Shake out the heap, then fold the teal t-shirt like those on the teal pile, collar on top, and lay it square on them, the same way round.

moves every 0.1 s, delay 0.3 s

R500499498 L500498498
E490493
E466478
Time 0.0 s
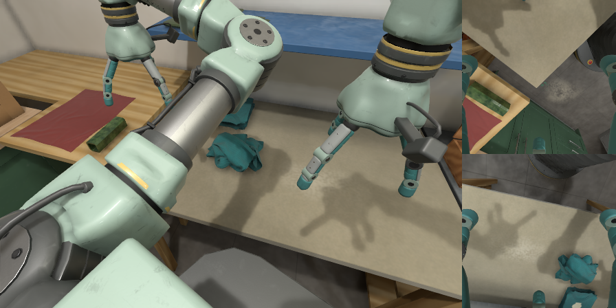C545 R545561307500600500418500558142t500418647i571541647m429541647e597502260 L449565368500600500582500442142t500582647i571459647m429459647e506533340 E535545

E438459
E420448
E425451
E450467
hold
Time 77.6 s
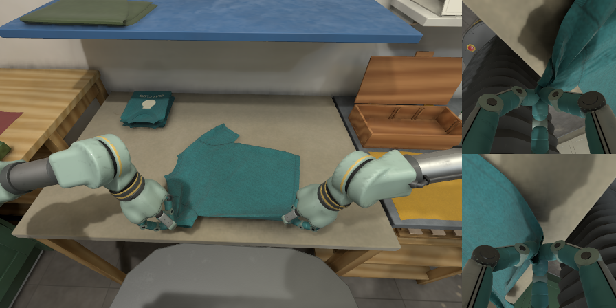C548 R539631310473595512483508402000t500490644i504504641m494505642e621551295 L462626304528596493518502598000t500510644i505495642m495499641e378579292 E503549

R499506488497501500500 L500502485495502502500
R499505489497501500500 L501502486495501502500
R499504491497501499500 L501501488496501502500
R500502493 L501501491497501501500
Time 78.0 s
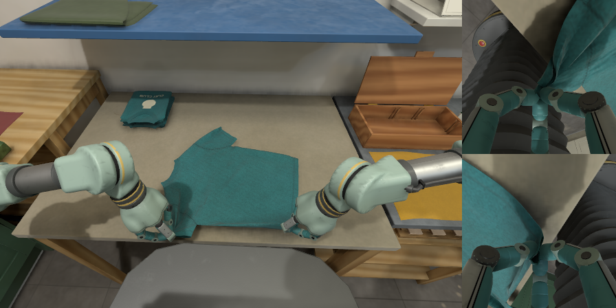C548 R539634305474596508481503402000t500490644i504504641m494505642e620553296 L462628298525596487520509598000t500510644i505495642m495499641e379580293 E503549

R500501495 L500500493
R500500496499501500500 L500499495499500500500
R500500497
hold
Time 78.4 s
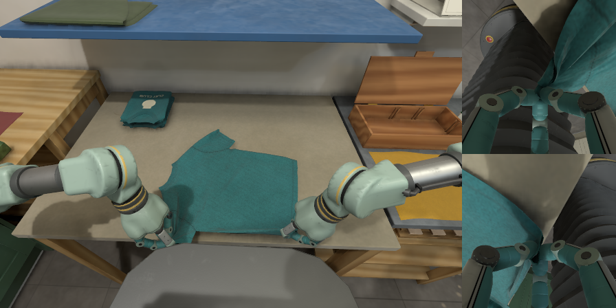C549 R539635303474597505480500402000t500490644i504504641m494505642e619554296 L462628295523596482521513597000t500510644i505495642m495499641e380580294 E503549

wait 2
L500498500
R500498500 L500497501
L500495502
R500497501500499500500 L501493504
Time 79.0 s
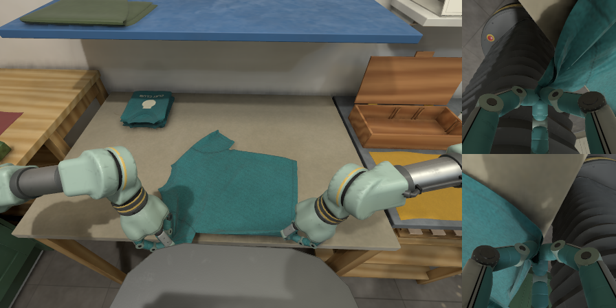C548 R539635303474597505479499402000t500490644i504504641m494505642e619554296 L462628295523596482520513597000t500510644i505495642m495499641e380580294 E503549

R500497501 L502490506
R501496503499499500500 L503488508500499501500
R501495503 L503486510
R501494504498500500500 L503485512
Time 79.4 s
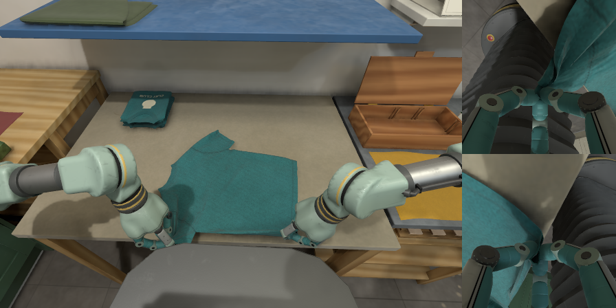C548 R539635303474597505480499402000t500490644i504504641m494505642e619553297 L462627296523596482520513597000t500510644i505495642m495499641e381579295 E503549

R501494504 L503484515
R501495505498499499500 L504483516500499501500
R502495506 L504484518
R502495506498498499500 L505485519
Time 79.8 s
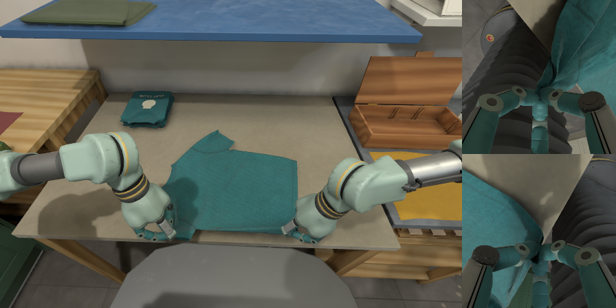C548 R539634305474597503480497402000t500490644i504504641m494505642e619551296 L463622301522596482519514597000t500510644i505495642m495499641e382575298 E503549

R502496506498499500500 L504488520
R501497506498499500500 L505489520499500501500
R501497507498500500500 L505491521
R501497508497500499500 L505491522499500502500
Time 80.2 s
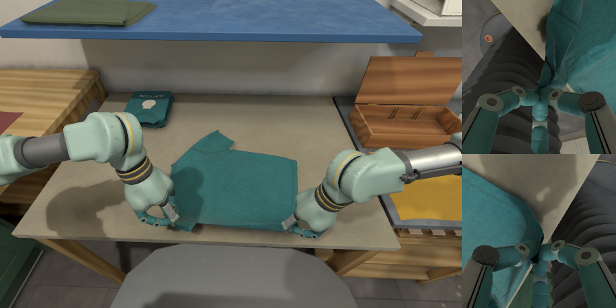C549 R540632307475597500482495402000t500490644i504504641m494505642e619549297 L465617308521596482518514597000t500510644i505495642m495499641e385571302 E503549

R501497508497500499500 L505492524
R501497508497500499500 L505492524
R501498507497500499500 L505493525500500501500
R502498508496500499500 L505494525499500502500
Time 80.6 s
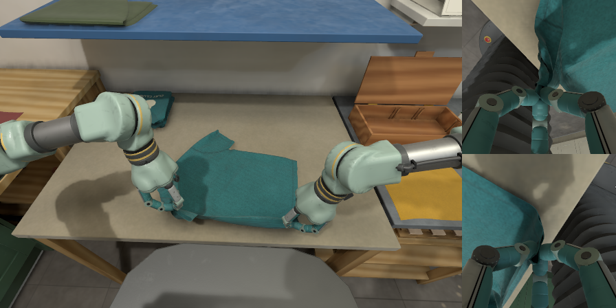C549 R540632310476597497482492402000t500490644i504504641m494505642e618548298 L467614316520596481518516597000t500510644i505495642m495499641e389568307 E503549

R502499507 L505496524
R502499508497500500500 L505497524499500502500
R501499507497500500500 L505499524
R501499507497500499500 L505501524500500502500
